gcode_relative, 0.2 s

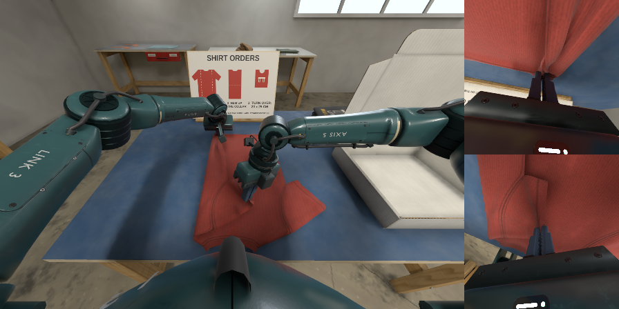R 366 -43 35, -13 22 -97, 50 -83 -25, 4. L 698 53 29, 52 -1 -85, 0 100 -1, 5. Base. Head 0 42. Camera 113 0 425, 74 0 -67, 0 -100 0

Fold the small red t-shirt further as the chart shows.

T1 G91 G1 X0.0 Y-0.2 Z-3.2 A0.0 B0.0 C0.0 S1.3
T2 G91 G1 X0.0 Y0.0 Z0.0 A0.0 B0.0 C0.0 S3.1
